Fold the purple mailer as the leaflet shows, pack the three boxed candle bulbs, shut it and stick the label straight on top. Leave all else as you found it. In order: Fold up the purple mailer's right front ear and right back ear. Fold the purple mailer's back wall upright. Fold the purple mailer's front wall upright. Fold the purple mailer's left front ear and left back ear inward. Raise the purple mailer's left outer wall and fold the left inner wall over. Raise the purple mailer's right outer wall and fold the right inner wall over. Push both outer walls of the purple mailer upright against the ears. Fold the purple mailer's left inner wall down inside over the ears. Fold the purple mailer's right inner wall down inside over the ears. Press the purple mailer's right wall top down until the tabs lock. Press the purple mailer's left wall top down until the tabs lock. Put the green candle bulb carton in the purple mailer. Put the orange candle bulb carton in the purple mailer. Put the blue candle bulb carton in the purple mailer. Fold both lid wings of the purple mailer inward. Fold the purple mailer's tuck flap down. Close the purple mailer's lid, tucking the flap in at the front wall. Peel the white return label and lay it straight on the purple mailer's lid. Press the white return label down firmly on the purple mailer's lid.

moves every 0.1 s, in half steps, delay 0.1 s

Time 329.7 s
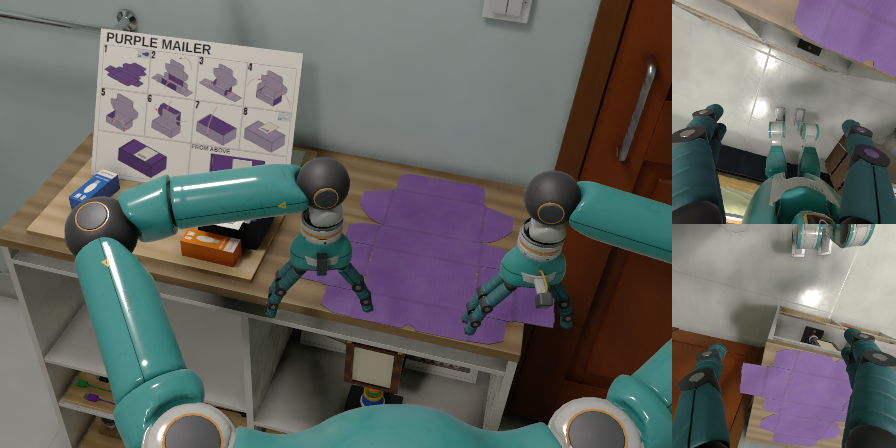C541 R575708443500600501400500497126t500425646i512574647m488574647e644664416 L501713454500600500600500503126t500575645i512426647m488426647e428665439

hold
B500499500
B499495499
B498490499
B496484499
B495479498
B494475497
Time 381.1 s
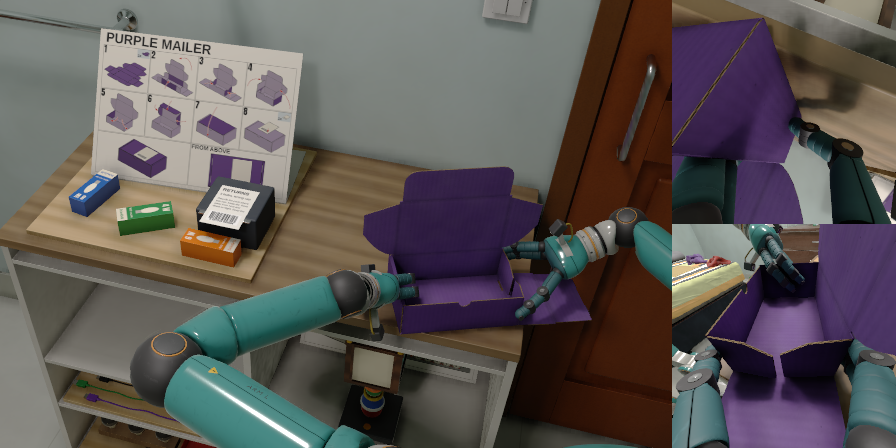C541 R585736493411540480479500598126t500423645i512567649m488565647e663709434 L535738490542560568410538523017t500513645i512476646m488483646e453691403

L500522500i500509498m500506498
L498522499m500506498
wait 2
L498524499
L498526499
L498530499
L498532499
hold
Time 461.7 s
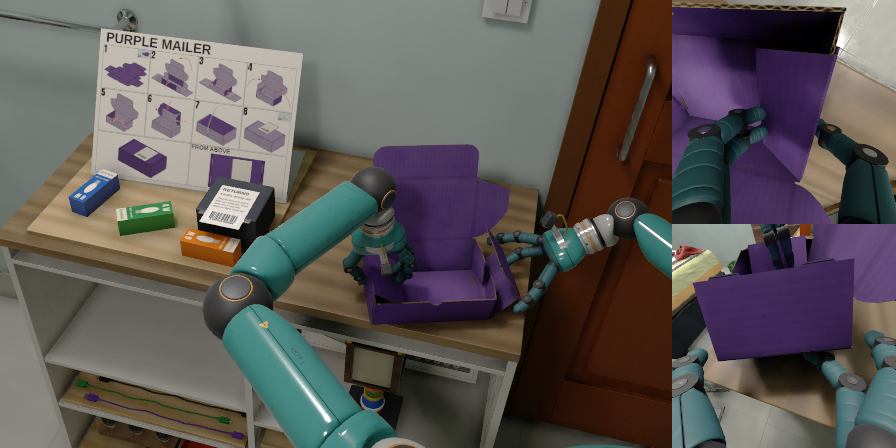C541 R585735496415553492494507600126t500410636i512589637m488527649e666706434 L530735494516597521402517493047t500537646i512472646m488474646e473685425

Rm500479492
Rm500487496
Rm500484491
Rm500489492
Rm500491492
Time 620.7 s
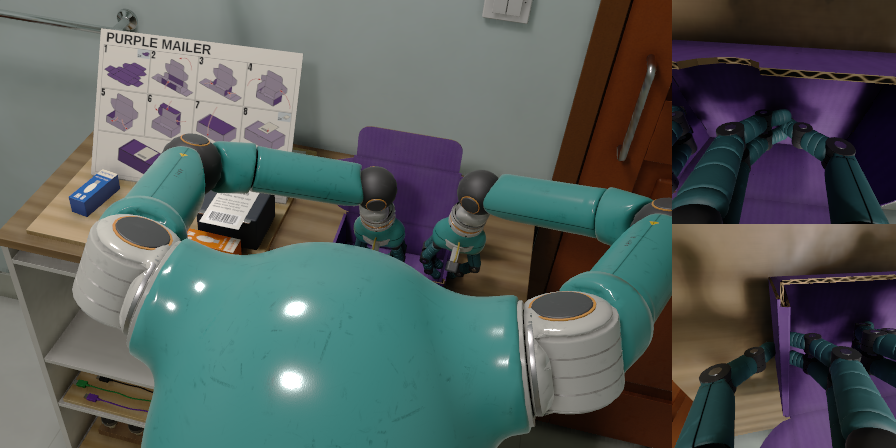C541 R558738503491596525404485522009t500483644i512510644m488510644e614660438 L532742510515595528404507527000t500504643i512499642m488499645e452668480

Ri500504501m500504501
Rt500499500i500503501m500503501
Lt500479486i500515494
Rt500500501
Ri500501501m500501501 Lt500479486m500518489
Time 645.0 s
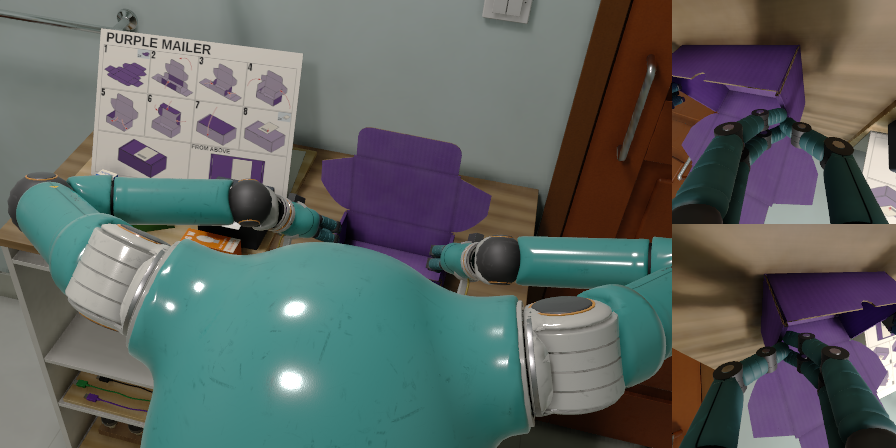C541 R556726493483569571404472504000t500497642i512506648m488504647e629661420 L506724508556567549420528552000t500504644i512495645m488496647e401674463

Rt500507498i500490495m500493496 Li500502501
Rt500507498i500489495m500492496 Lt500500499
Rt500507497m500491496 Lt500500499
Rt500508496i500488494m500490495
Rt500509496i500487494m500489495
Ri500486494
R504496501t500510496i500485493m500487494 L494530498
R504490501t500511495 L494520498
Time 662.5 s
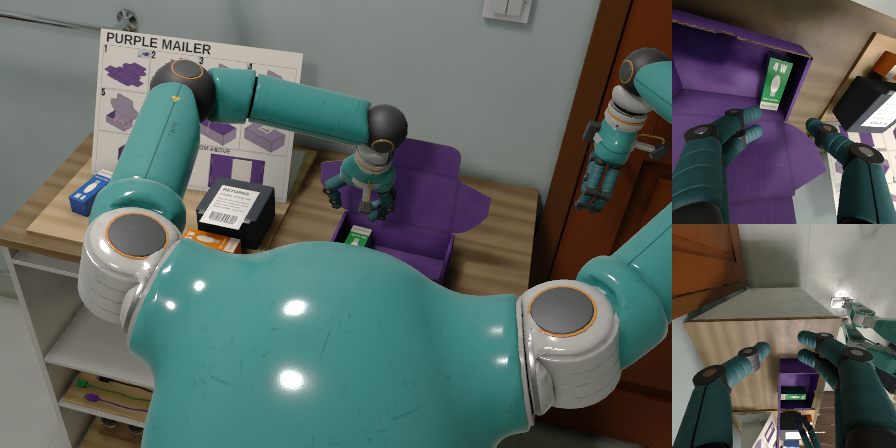C541 R612690499488599502476500403030t500476645i512523647m488523647e625626424 L515709511490593536401487506048t500533646i512468647m488468646e451639483

L409488498507472475500
L411492500506472477500
L413496501506472477500
L416498502506472477500e400494462
L418502502509472475500e408496458
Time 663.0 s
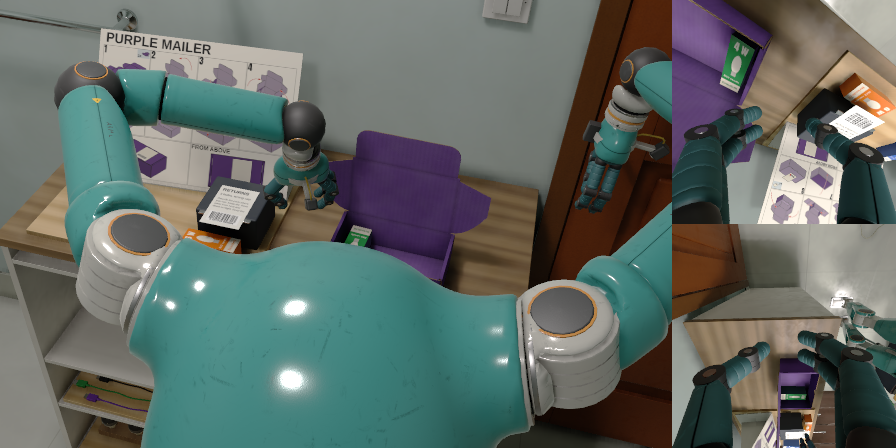C541 R612690499488599502476500403030t500476645i512523647m488523647e625626424 L491706510501591541402510481048t500533646i512468647m488468646e420638478

L423504502509472475500
L423512500508472477500
L427508503510472478500
L428514499510472478500
L430516497511472476500
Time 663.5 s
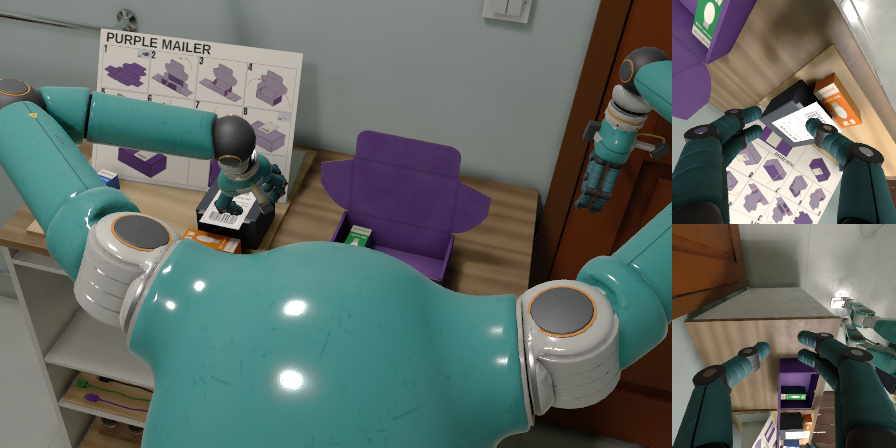C541 R612690499488599502476500403030t500476645i512523647m488523647e626626424 L471708511509586550415534458048t500533646i512468647m488468646e397638465

L432516498511472476500
L433518496510472478500
L434522492510472478500
L436524491511472476500
L436524491511472476500
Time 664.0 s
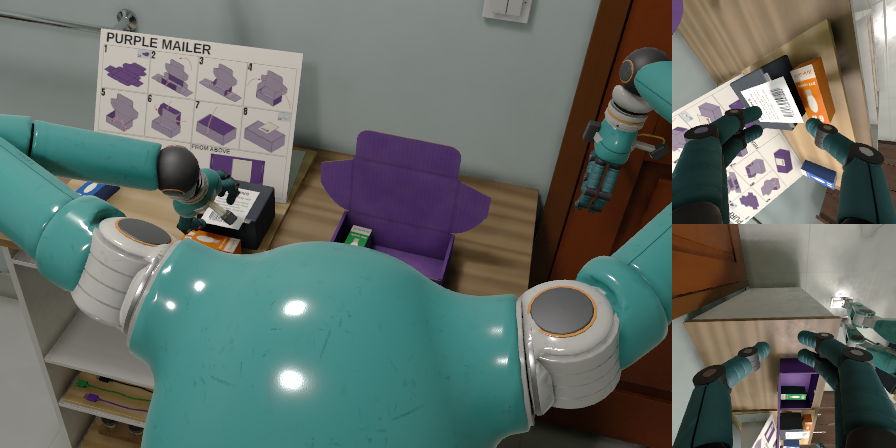C541 R612690499488599502476500403030t500476645i512523647m488523647e626626424 L453713510513578561438555443048t500533646i512468647m488468646e382639450

L437524489511472476500
L440524485511472476500
L442524484510472478500
L450522484510472478500
L462518487510474478500
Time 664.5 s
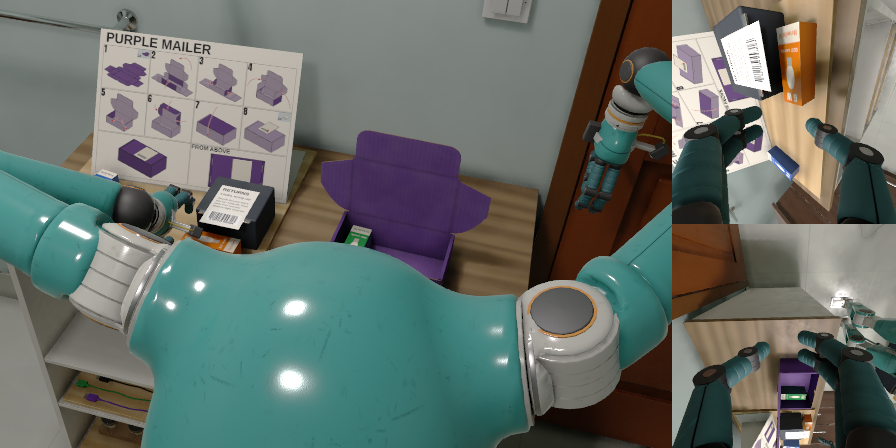C541 R612690499488599502476500403030t500476645i512523647m488523647e626626424 L437719507511569572468571437048t500533646i512468647m488468646e375638437

L479510492506484485500
hold
L500500500
hold
L501504502t500496500i500504500m500504500
L506514508t500488500i500512500m500512500
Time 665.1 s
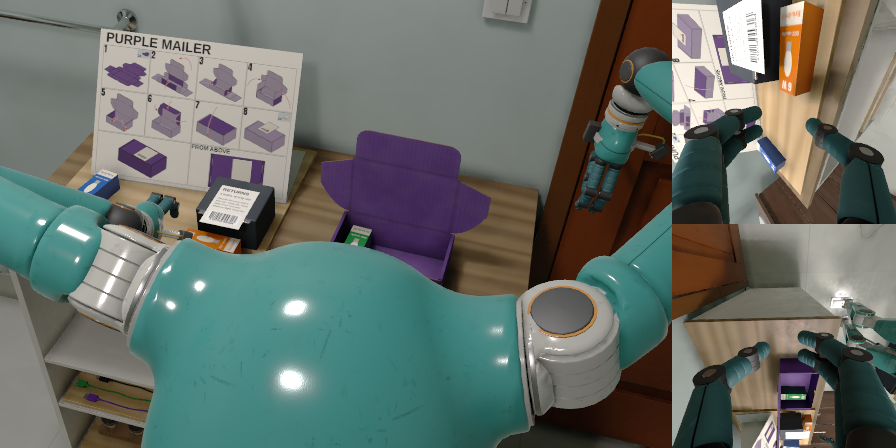C541 R612690499488599502476500403030t500476645i512523647m488523647e626626424 L433721505510565575480575437048t500533646i512468647m488468646e373638434

L513528514t500488500i500512500
L516534517t500496499i500503499m500502499e512532530
L514534516t500487495i500511497m500510497
L513530514t500496499i500503499m500502499
L510528509t500485495i500512497m500512497
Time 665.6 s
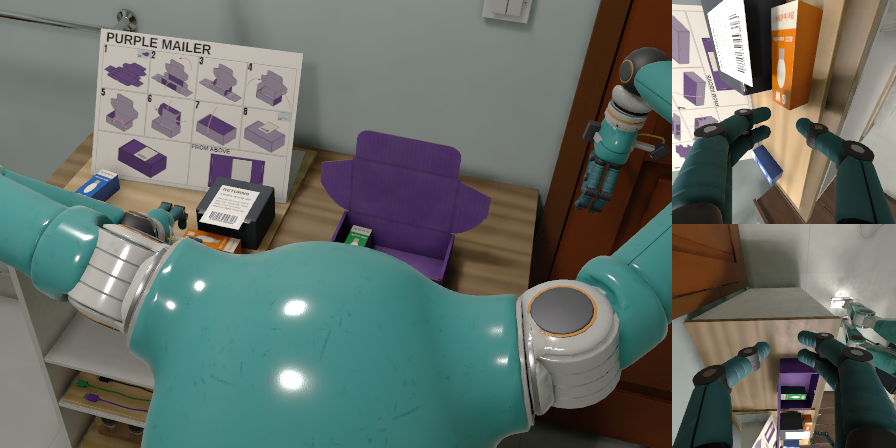C541 R612690499489599502476500403030t500476645i512523647m488523647e626626424 L436728509510565575480575437022t500519644i512480645m488480645e375644440

L508522508t500480491i500516494m500516494
L508520508t500501501i500500501m500499501
L504518507t500511505i500493503m500494503
L501516502m500490505
Li500493503
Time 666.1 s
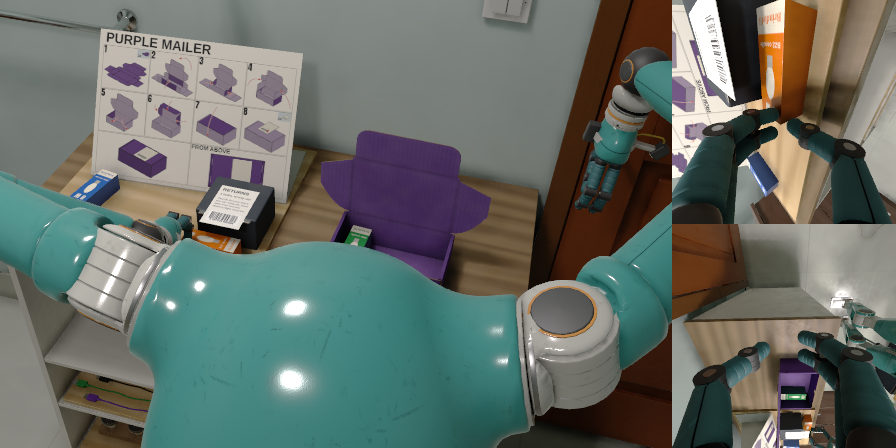C541 R612690499488599502476500403030t500476645i512523647m488523647e626626424 L438734511511565575481575437014t500515644i512484645m488484645e377650443

Li500496502
Li500498501
L501502502
L502500501i500501500
L507496498
L514492495i500502500
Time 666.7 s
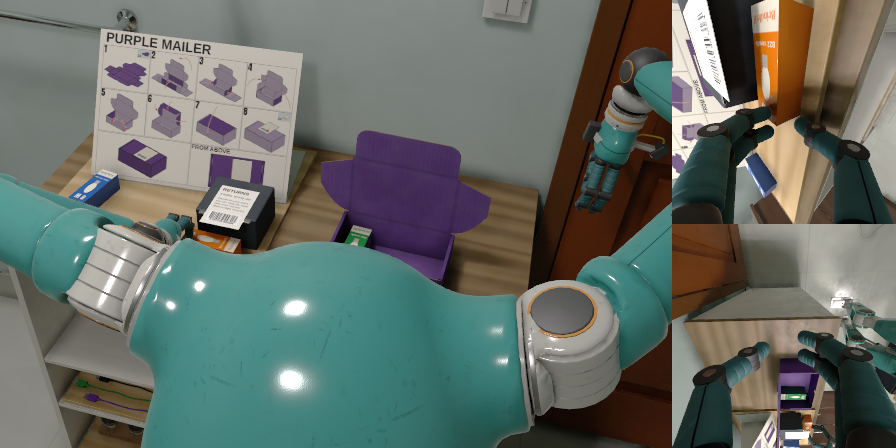C541 R612690499488599502476500403030t500476645i512523647m488523647e626626424 L438735511510565575481575437023t500520646i512478647m488481647e377651444

L516494496i500503499
L514502495
L509508496
L502510499
L491508502
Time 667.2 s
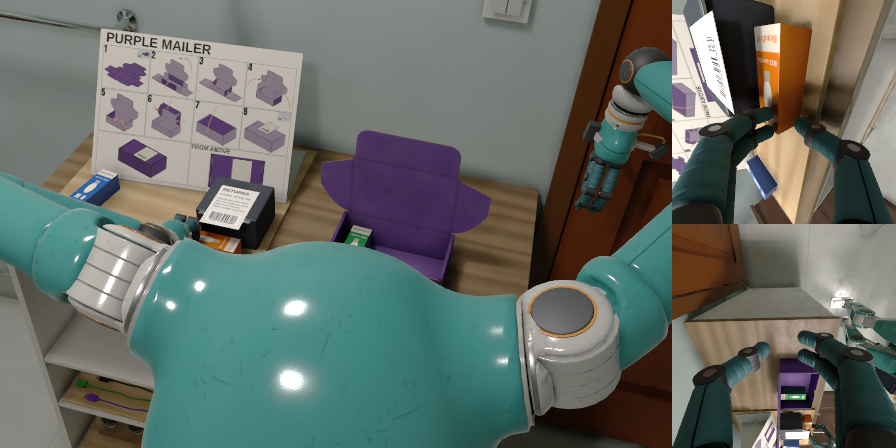C541 R612690499488599502476500403030t500476645i512523647m488523647e626626424 L441734510510565575480575437022t500520646i512480647m488481647e378653445

L484508506
L475506508
L469504508i500504500
L464504511i500505499
L464504511i500506499
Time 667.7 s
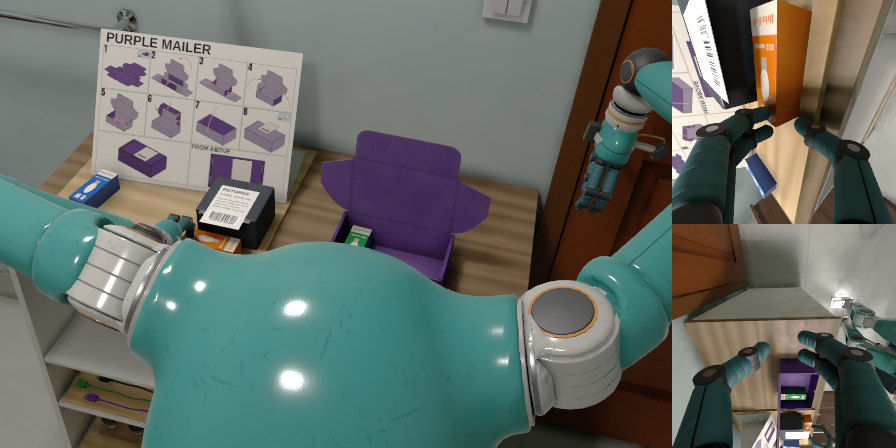C541 R612690499488599502476500403030t500476645i512523647m488523647e626626424 L438735511511565575481576438024t500520646i512477647m488481647e377651443

L460504510i500507499
L462506508i500508498
L464504511i500509498
L464500511
L464498509i500501500
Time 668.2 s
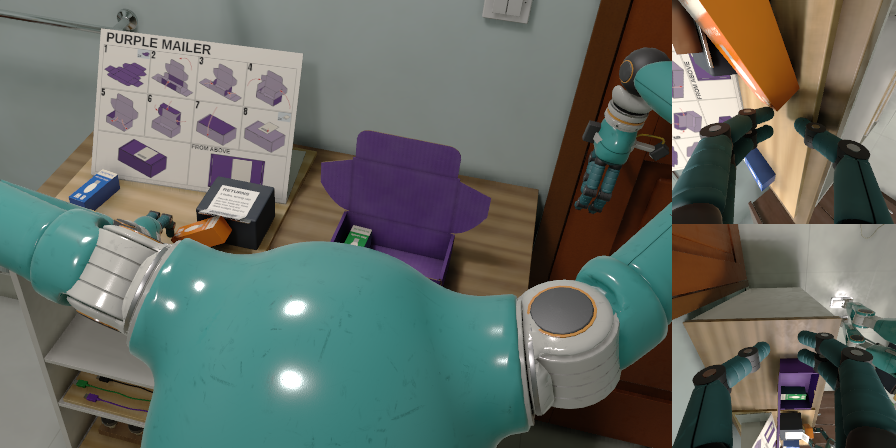C541 R612690499488599502476499403030t500476645i512523647m488523647e626626424 L428736514511565575481575437021t500520646i512483646m488481647e375648440

L467498507i500497501
L480500505
hold
Li500498500
hold
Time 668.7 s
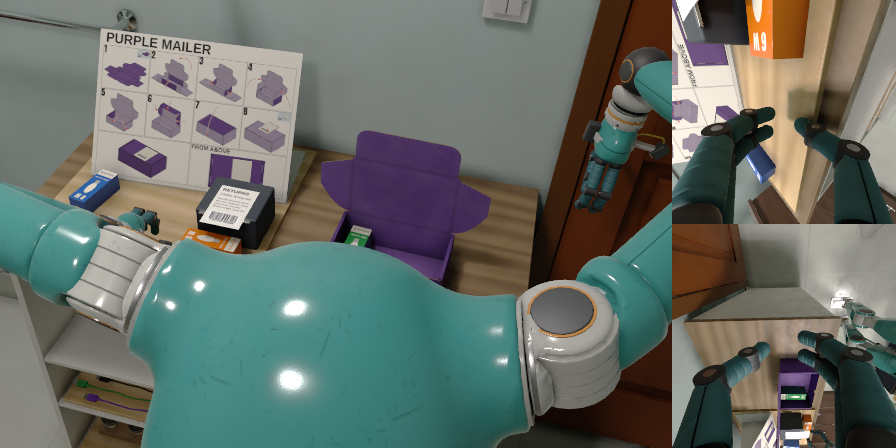C541 R612690499488599502476500403030t500476645i512523647m488523647e626626424 L422735516510565575481575437022t500520646i512482647m488481647e374646437

L501500496501500502500t500504500i500495500m500496500
L508500477501508511500t500512500i500488500m500488500
L514500456499518520500t500520500i500480500m500480500
L514496450497524526500t500520500i500479500m500479500
L515492452497526526500
L517488461499524527500
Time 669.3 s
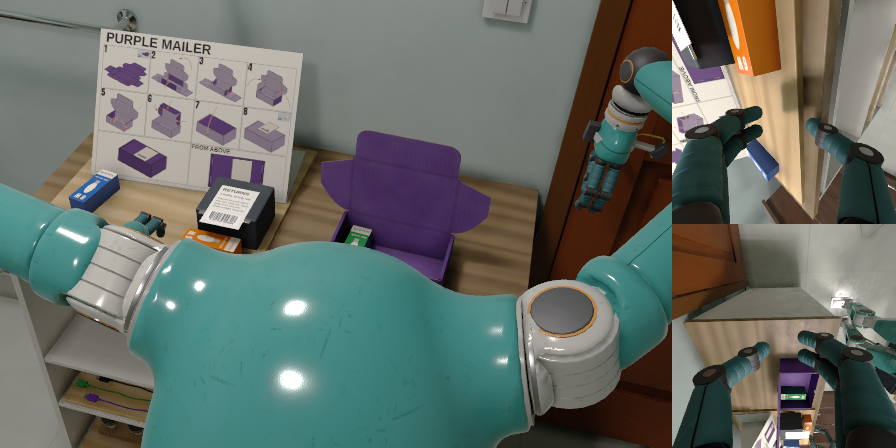C541 R612690499488599502476500403030t500476645i512523647m488523647e626626424 L424735508510567574464572440055t500537646i512465647m488465647e373644436

L523484471499524527500t500503500
L529484479497524526500e508488510
L531488484497524526500
L533490486497524526500
L531494484497524526500
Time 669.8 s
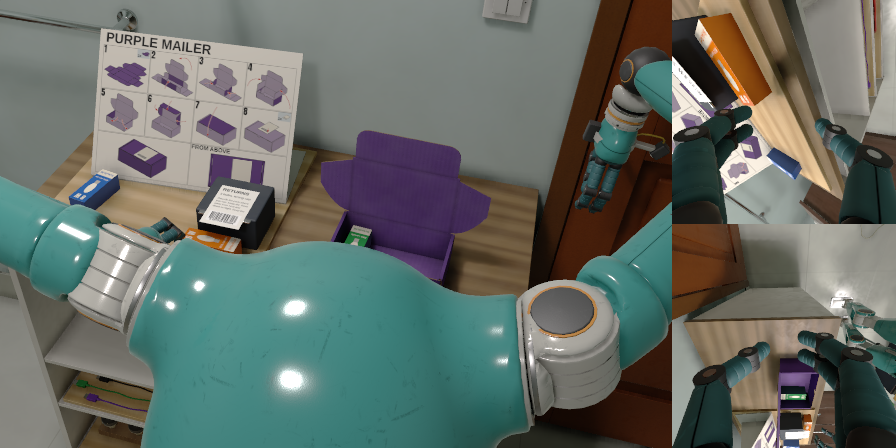C541 R612690499488599503476500403030t500476645i512523647m488523647e625625424 L431731501510570571435558451070t500544646i512457647m488457647e374640436

L533490486499524527500
L535488487499524527500
L537488487497524526500
L536488489497524524500
L537492494499524525500
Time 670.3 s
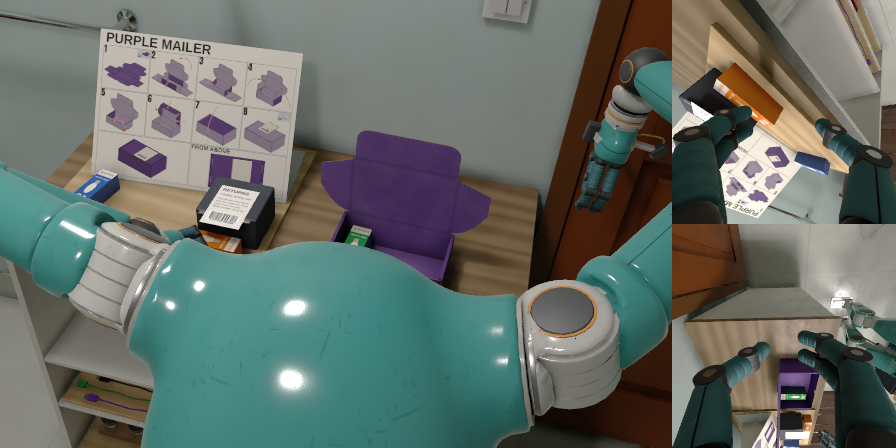C541 R612690499489599502476500403030t500476645i512523647m488523647e625625424 L439729496507574567414539467070t500544646i512457647m488457647e376642441

L540496499499524527500
L545498504499522527500
L547500509499522527500
L549504511497524526500
L548506513497524524500
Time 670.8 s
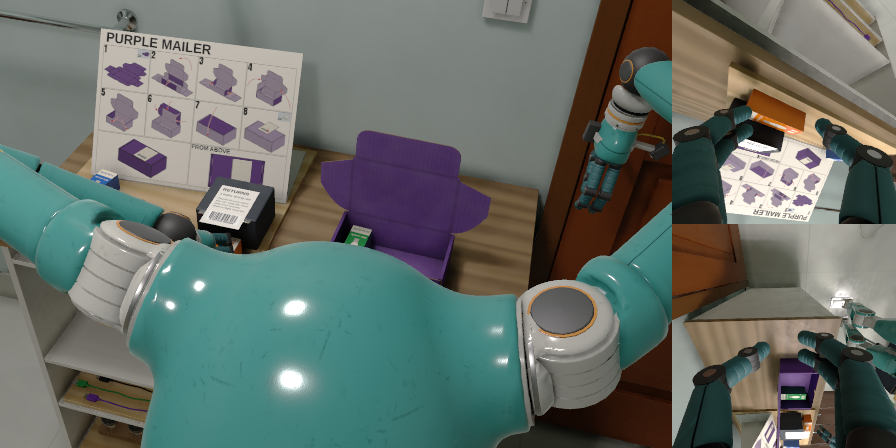C541 R612690499489599502476500403030t500476645i512523647m488523647e625625424 L450727496503576565402516487070t500544646i512457647m488457647e383647452

L538514519499518520500e542514545
L525520521500512515500
L512514516
hold
hold
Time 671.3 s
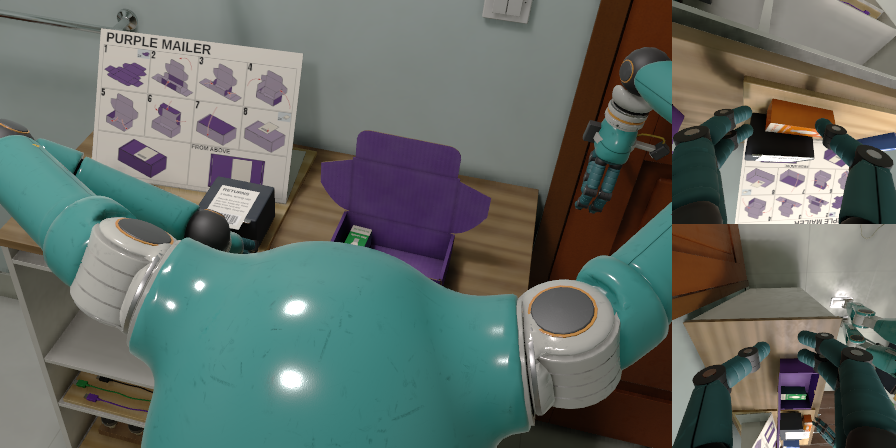C541 R612690499489599502476500403030t500476645i512523647m488523647e625625424 L459731501500577564400500501070t500544646i512457647m488457647e392652462

hold
L497512510
L497524520
L494530523
L492526523
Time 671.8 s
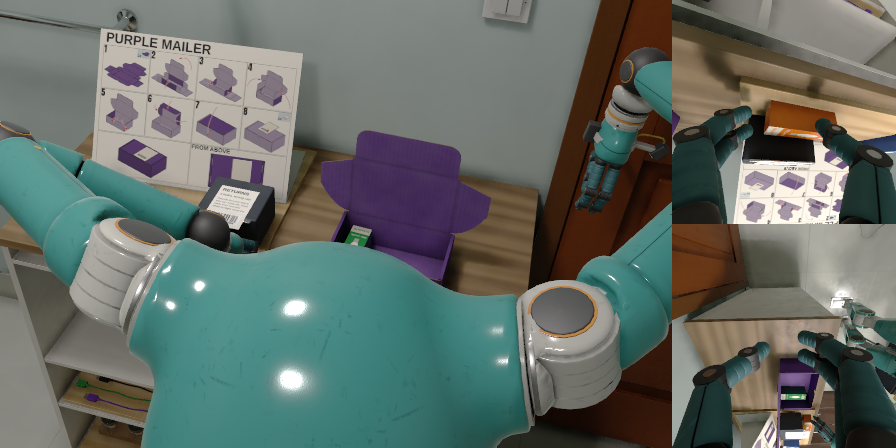C541 R612690499488599502476500403030t500476645i512523647m488523647e625625424 L459733503501576565400500501070t500544646i512457647m488457647e393653462

L487516517
L483506510
L475502508
L466500509
L462500510
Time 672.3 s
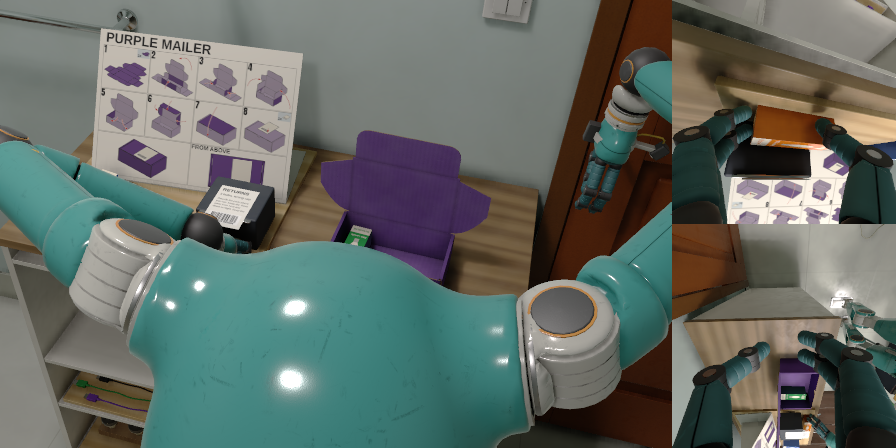C541 R612690499488599502476500403030t500476645i512523647m488523647e625625424 L455737507501576564400500501070t500544646i512457647m488457647e391653460

L462500510
L462500510
L462500510m500501500
L461500512
L461500512
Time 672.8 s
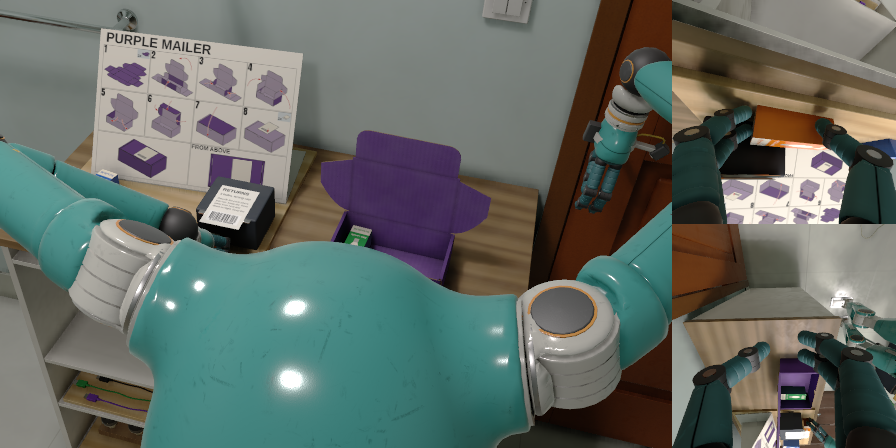C541 R612690499488599502476500403030t500476645i512523647m488523647e625625424 L445737510501576564400500501070t500544646i512457647m488456647e385649455

L462500510
L464500509
L478500506
hold
hold
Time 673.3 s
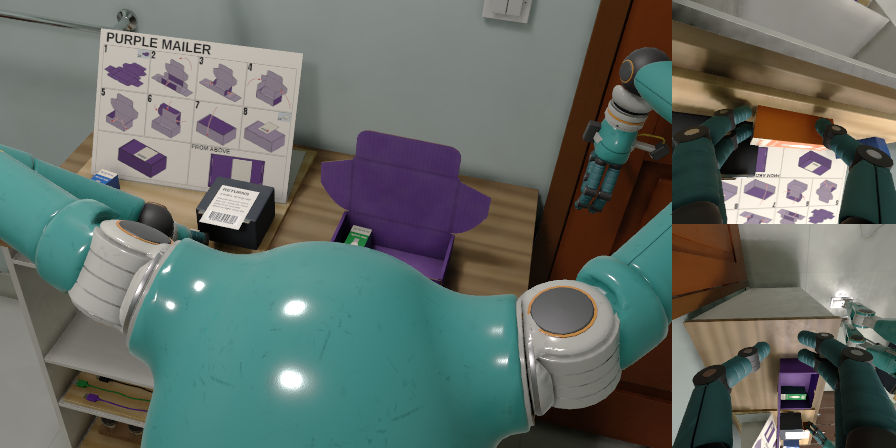C541 R612690499488599502476500403030t500476645i512523647m488523647e625625424 L435737512501576564400500501070t500544646i512457647m488457647e382646450

hold
L503486488t500495500i500505500m500508500
L504472476m500505500
L505466472m500505500
L504466472498498499500t500495500i500505500m500505500
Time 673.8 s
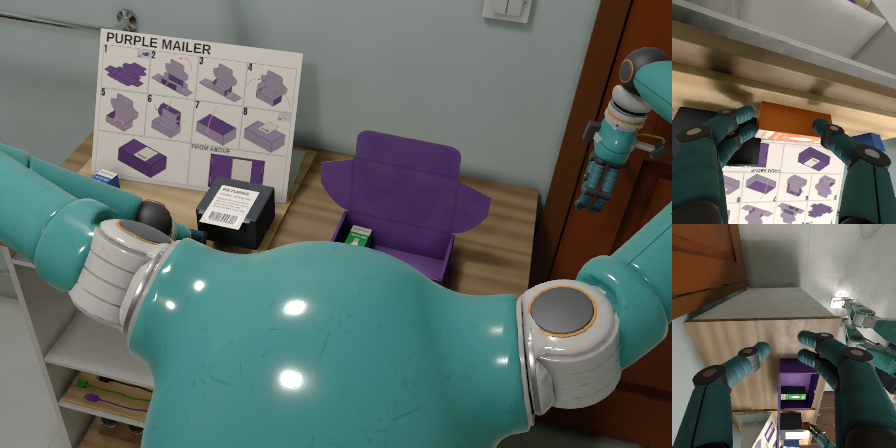C541 R612690499488599502476500403030t500476645i512523647m488523647e625625424 L436733509501576565400500501062t500540646i512461647m488462647e381644449

L499452473495490496500t500495500i500505500
L496438476493480496500t500497500i500502500m500502500
L495444488489474493500t500487497i500510498m500510498e502464492
L494464498488470492500t500495499i500504499m500504499
L494476507488466492500t500501500i500501500m500501500
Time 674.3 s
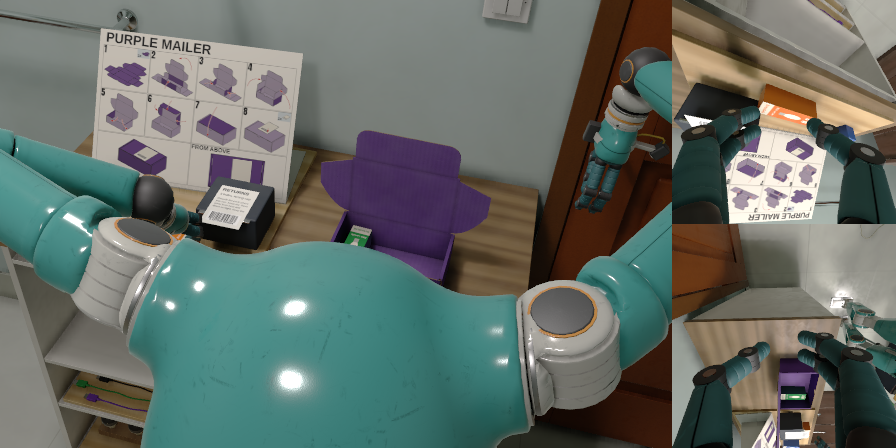C541 R612690499488599502476500403030t500476645i512523647m488523647e625625424 L435721504494580559401504486046t500531645i512468646m488469646e379636444

L495482511486464490500t500505501m500496501
L494486515486466490500
L496490515488466492500
L497492518487466494500
L497492518488466492500
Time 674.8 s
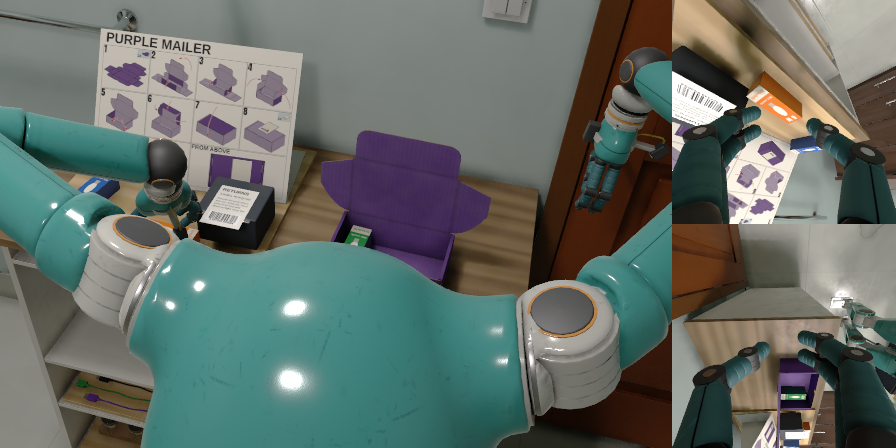C541 R612690499489599502476500403030t500476645i512523647m488523647e625625424 L433717507484588545411507454050t500534645i512467647m488467647e382634448

L497494520489466493500
L496496522489464495500
L496496524489464495500
L496498524491466495500
L495500526491466493500e522502525
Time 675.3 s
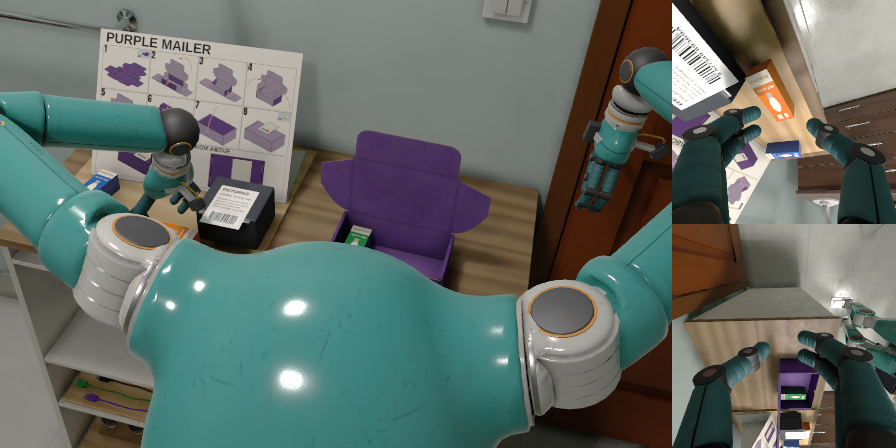C541 R612690499489599502476500403030t500476645i512523647m488523647e625625424 L432715512477593529431506428050t500534645i512467647m488466647e387636455

L495500528491464493500
L492502529493464496500
L492504531493464496500
L493506527493464494500
L494506523493468494500
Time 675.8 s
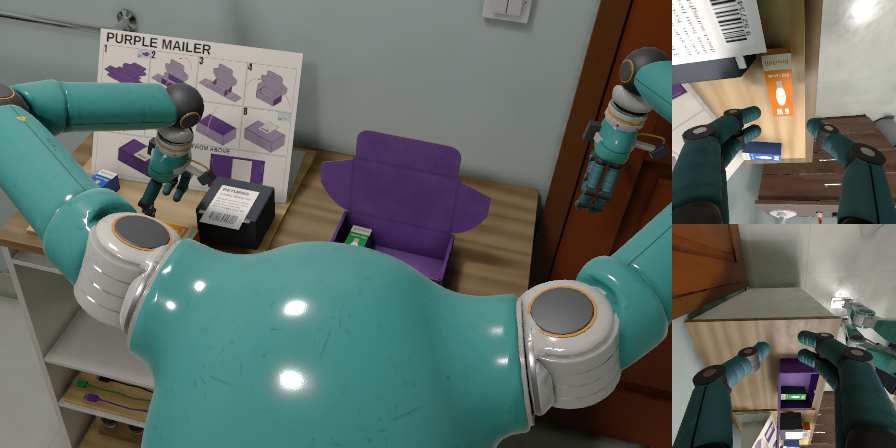C541 R612690499489599502476500403030t500476645i512523647m488523647e626626424 L430716519475596513459502409050t500534645i512467647m488466647e393637461

L496504513495480496500
hold
hold
L500534500502498501500t500499500i500501500m500501500
L499568502502496501500
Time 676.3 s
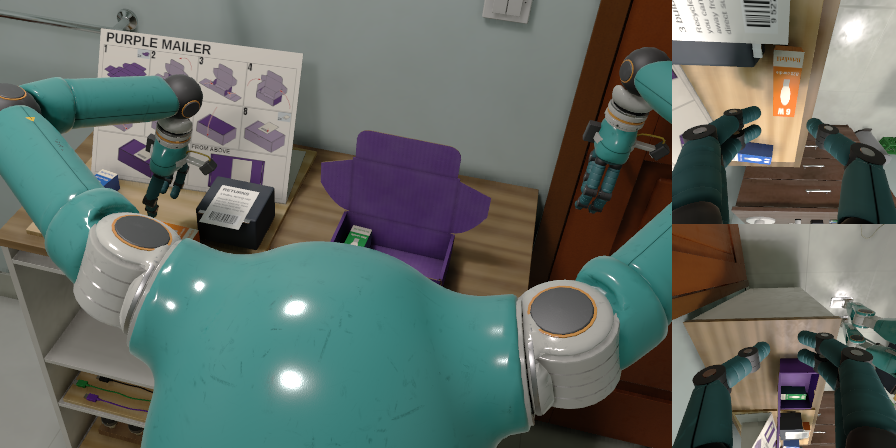C541 R612690499488599502476500403030t500476645i512523647m488523647e626626424 L430717521476597508471500404050t500534645i512467647m488466647e395639464

L499572502
L499554502500498500500
L498544501e511514507
L496536499
L498520501
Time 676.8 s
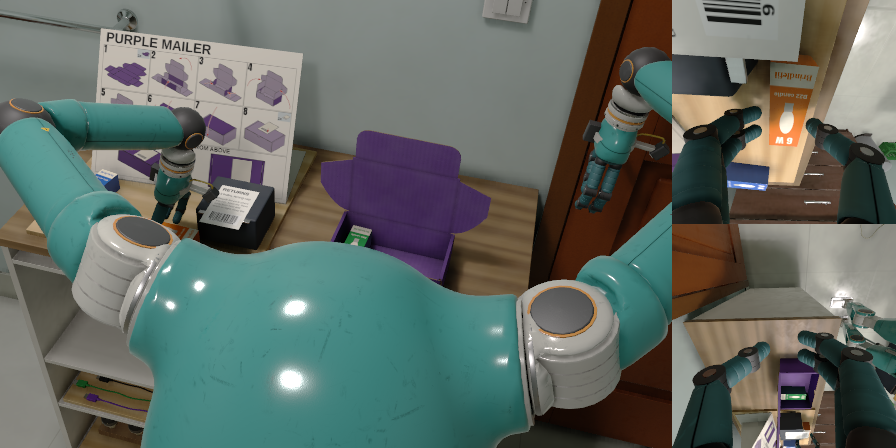C541 R612690499489599503476500403030t500476645i512523647m488523647e625625424 L429733522475597507473500404049t500533645i512468647m488467647e398646467

hold
hold
hold
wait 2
Lt500495500i500505500m500505500
hold
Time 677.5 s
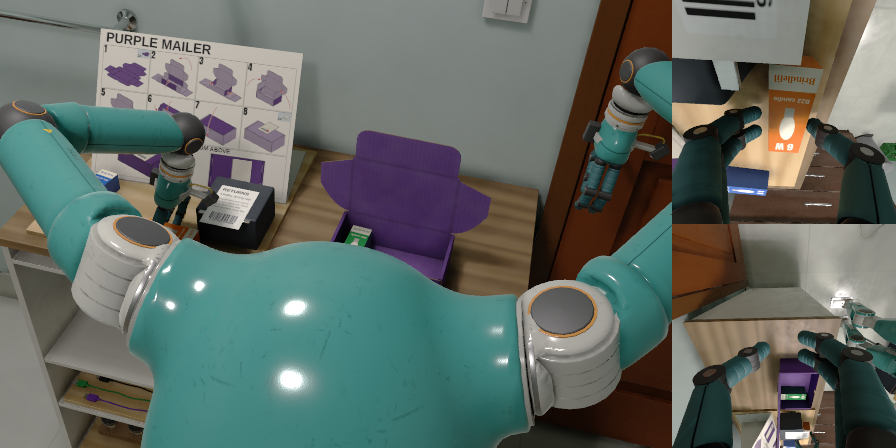C541 R612690499488599502476500403030t500476645i512523647m488523647e625625424 L429735522475597507473500404049t500533645i512468647m488467647e398647467

Li500505500m500505500
Lt500495500i500505500m500505500
Lt500495500i500505500m500505500
Li500505500m500505500
Lt500501500i500501500m500501500
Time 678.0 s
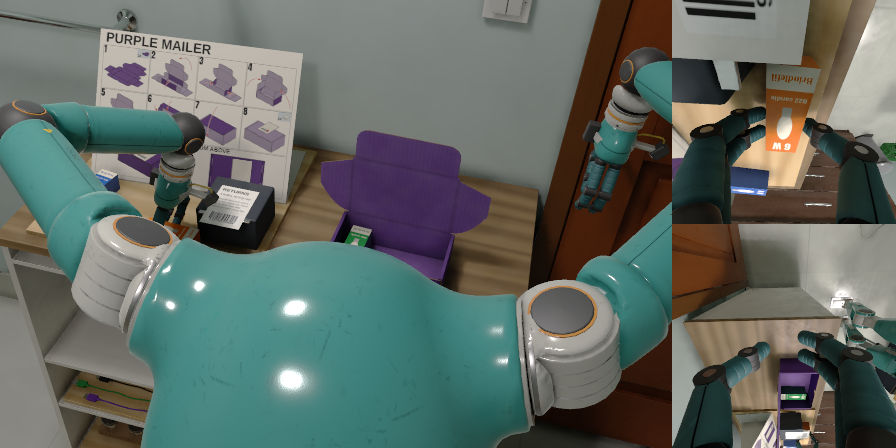C541 R612690499488599502476500403030t500476645i512523647m488523647e625625424 L429735522475597507473500404036t500527645i512474647m488473647e398647467

Lt500497499i500502499m500503499
Lt500493498i500504499m500505498
Lt500490497i500506498m500507498
hold
Li500506499
Lm500507498
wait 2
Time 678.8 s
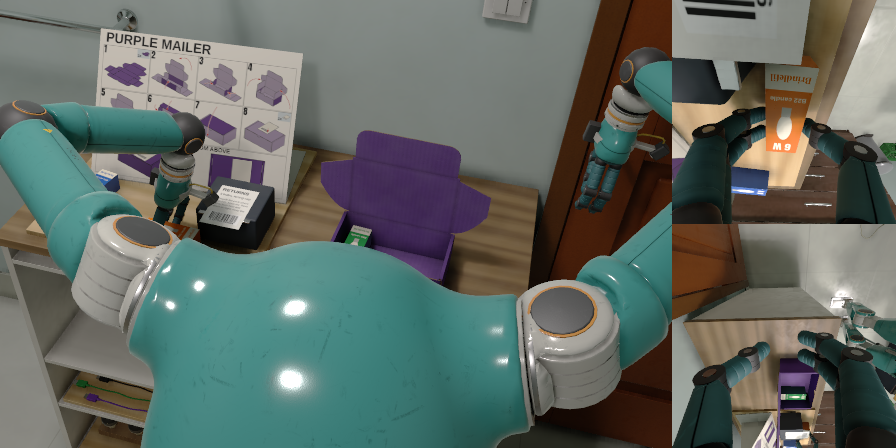C541 R612690499488599502476500403030t500476645i512523647m488523647e625625424 L429735522475597507473500404033t500526645i512476647m488475647e398647467

L492482498
L485462494
L478442488
L480432484
L491414489501506498500
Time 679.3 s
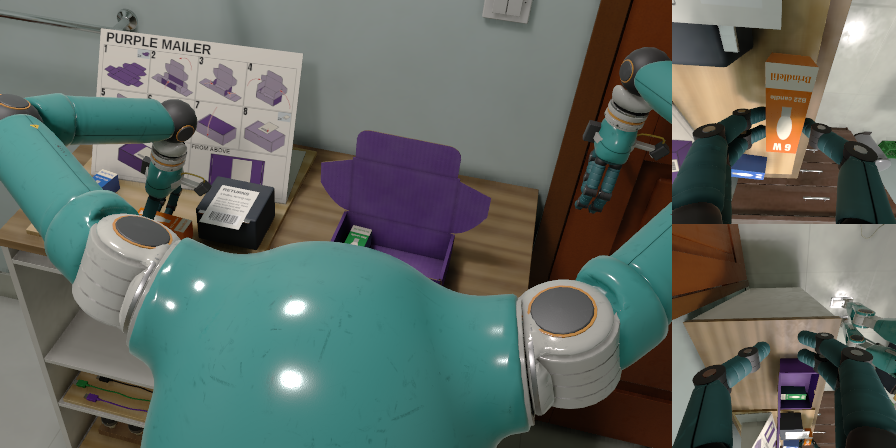C541 R612690499488599502476500403030t500476645i512523647m488523647e625625424 L426726520475597507473500404033t500526645i512476647m488475646e395643464

L506404493501512496500
L526406495502520492500
L546416492503526490500
L563436490503530488500
L575456490503530488500e509480505
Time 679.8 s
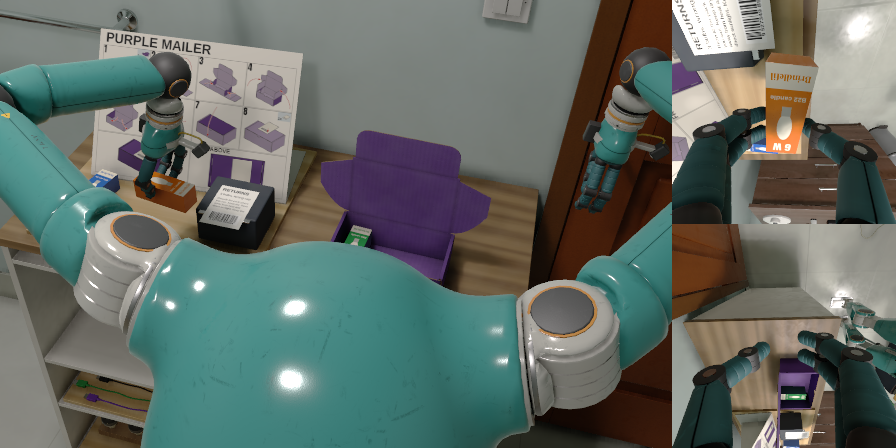C541 R612690499488599502476500403030t500476645i512523647m488523647e625625424 L432702518483598513457505410033t500526645i512476647m488475646e390633458

L586476488504532487500
L590490489504532487500
L592500488504532487500
L596504489506532487500
L596508489506532487500
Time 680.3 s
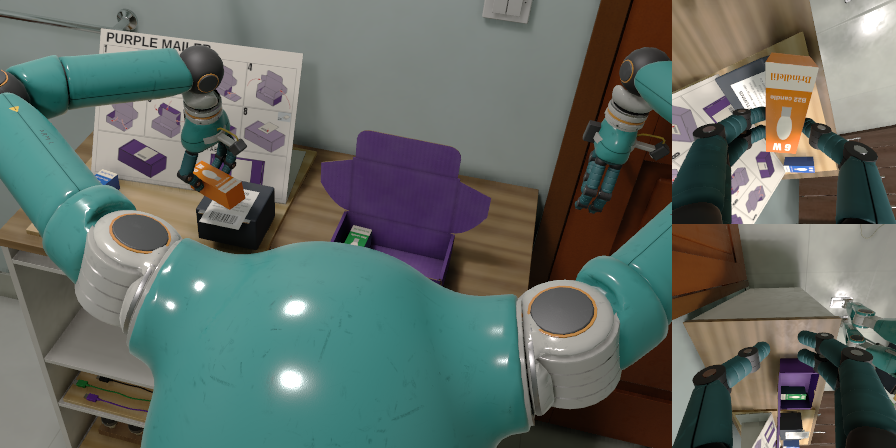C541 R612690499489599502476500403030t500476645i512523647m488523647e625625424 L456698515499598520434514426033t500526645i512476647m488475646e394632461

L598510492506534487500e532510527
L598512492506534487500e536512528
L598512492508532488500e538516529
L598518492508532488500e542522530
L597518494506532487500e543524531
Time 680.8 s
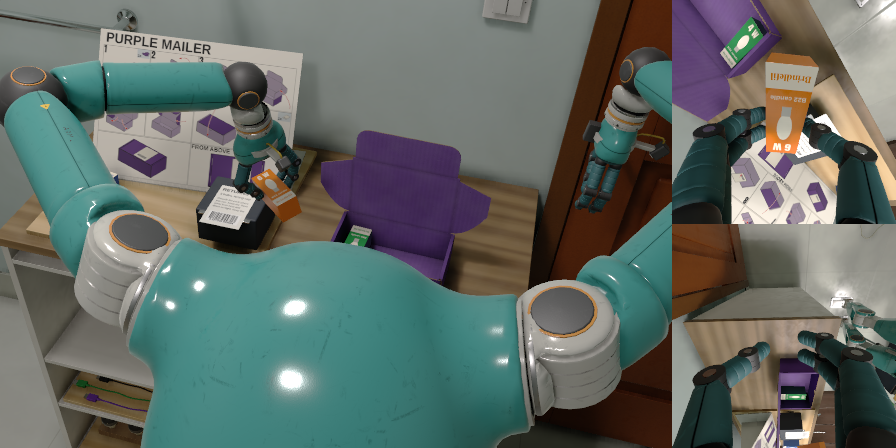C541 R612690499488599502476500403030t500476645i512523647m488523647e625625424 L483701512517596523417526451033t500526645i512476647m488475646e403635469

L597518494506532487500e546524529
L597520494508532488500
L597518495508532488500
L597522495508534488500t500492498i500507498
L597524495508534488500
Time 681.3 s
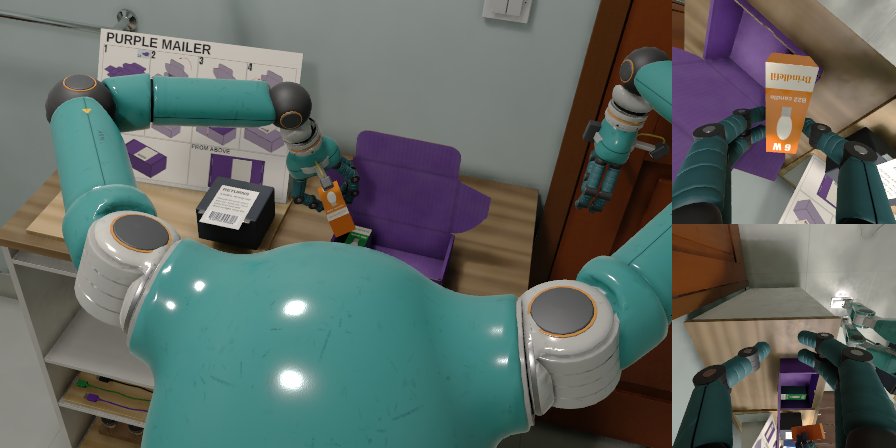C541 R612690499489599502476500403030t500476645i512523647m488523647e626625424 L509706511534592521410538479033t500526645i512476647m488475646e416643477

L597526495508532488500
L592526496508532488500e562528515
L588528495507532489500
L575526498507532489500
L561530498507530489500
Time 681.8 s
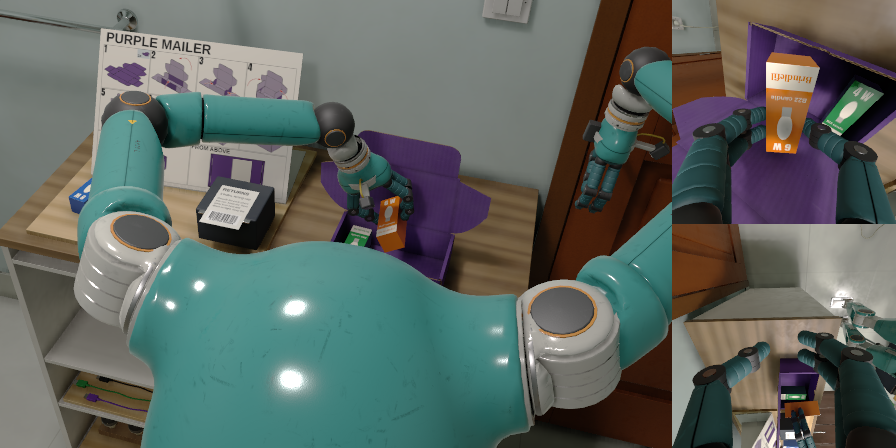C541 R612690499489599502476500403030t500476645i512523647m488523647e625625424 L535713509549586514413548510033t500526645i512476646m488475646e433651482

L543542501504518493500
L531558500503506497500
L525568501
L523562500
L519550499500500500500
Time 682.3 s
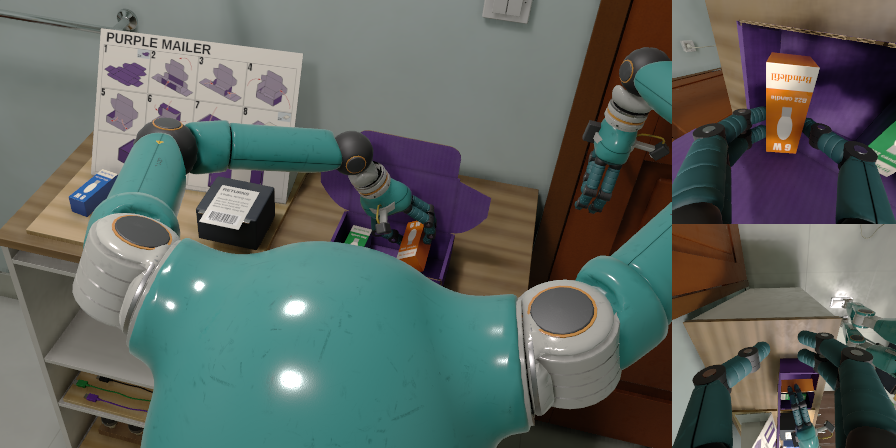C541 R612690499489599502476500403030t500476645i512523647m488523647e625625424 L545727510554584510416551521033t500526645i512476646m488475646e443662482

L513538499
L510528501
L508522500e511506499
L504512499
hold
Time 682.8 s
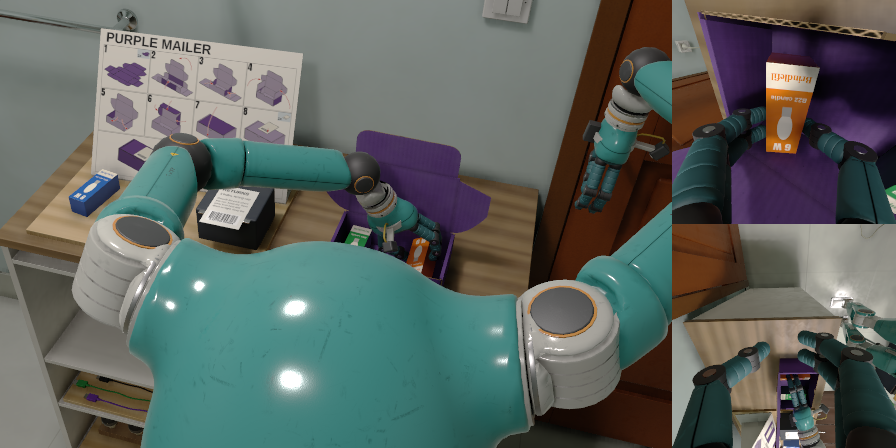C541 R612690499488599502476500403030t500476645i512523647m488523647e625625424 L548736509554584510416551521033t500526645i512476646m488475646e448668480

hold
hold
Lt500494498i500505498m500505499
Lt500498500i500502500m500502500
Lt500501500i500499500m500499500
Lt500502500i500498500m500498500
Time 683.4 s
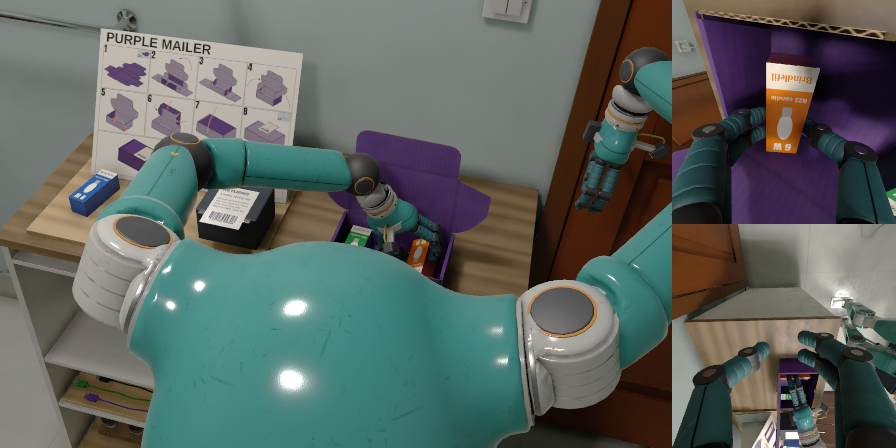C541 R612690499488599502476500403030t500476645i512523647m488523647e626626424 L548736509554584510416551521034t500526645i512476646m488475646e448668481

Lt500503500i500496500m500496500
Lt500504500i500495500m500495500
Lt500505500i500494500
Lm500497500
Lt500502500
